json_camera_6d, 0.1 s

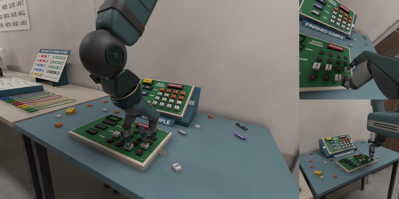R -31 108 388, -21 92 34, 85 0 53, 20, tips 15 21 124, 16 70 124, 6 43 74. Base. Camera 272, 5 -96 -29
{"arm": {"position": [-0.031, 0.108, 0.388], "rotation": [-0.489, -0.401, 0.775, 0.846, -0.002, 0.533], "gripper": 0.020, "thumb": [0.015, 0.021, 0.124], "index": [0.016, 0.070, 0.124], "middle": [0.006, 0.043, 0.074]}, "base": [0.000, 0.000, 0.000]}

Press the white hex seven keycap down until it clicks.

{"arm": {"position": [-0.033, 0.122, 0.391], "rotation": [-0.488, -0.401, 0.776, 0.846, 0.004, 0.534], "gripper": 0.021, "thumb": [0.016, 0.022, 0.125], "index": [0.015, 0.072, 0.125], "middle": [0.006, 0.043, 0.073]}, "base": [0.000, 0.000, 0.000]}
